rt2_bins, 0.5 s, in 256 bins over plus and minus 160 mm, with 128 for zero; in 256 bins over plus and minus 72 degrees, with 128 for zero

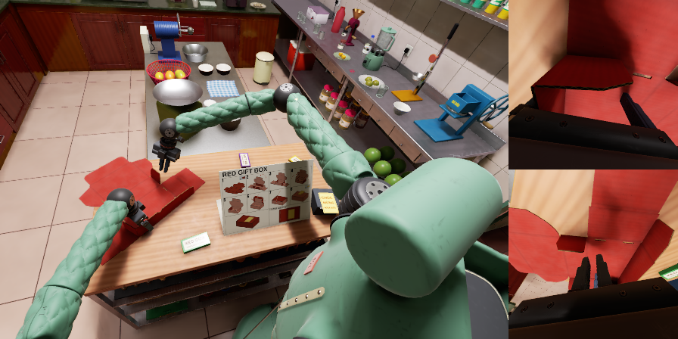R 867 -262 112, 6 34 -94, -99 -13 -11, 13. L 818 -44 15, -1 -19 -98, 99 -16 2, 105. Base. Camera 257 257 1006, 21 -63 -75, -88 -45 13

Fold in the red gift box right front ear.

0 61 133 126 115 112 189 233 128 128 128 128 128 128 11 128 128 128
